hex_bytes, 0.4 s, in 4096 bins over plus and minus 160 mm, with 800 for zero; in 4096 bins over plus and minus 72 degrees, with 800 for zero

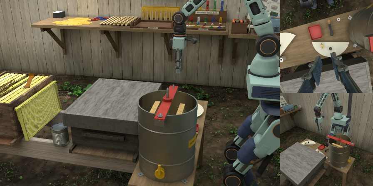R 201 585 1659, 0 100 0, -26 0 -97, 26. Base. Camera 1000, -1 40 92, 100 2 0

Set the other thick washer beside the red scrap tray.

7F0C62634800800800CA2800800800
